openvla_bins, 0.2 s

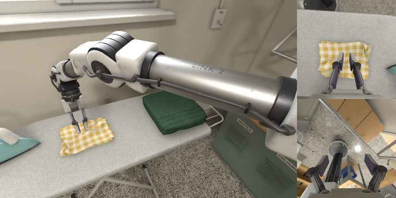R 889 -128 412, -4 76 64, 94 26 -24, 96. L -265 116 628, 14 94 33, -90 25 -35, 17. Camera 1461, 4 -76 -64

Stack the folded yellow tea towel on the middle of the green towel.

128 128 128 128 128 128 255 140 103 145 132 128 130 45
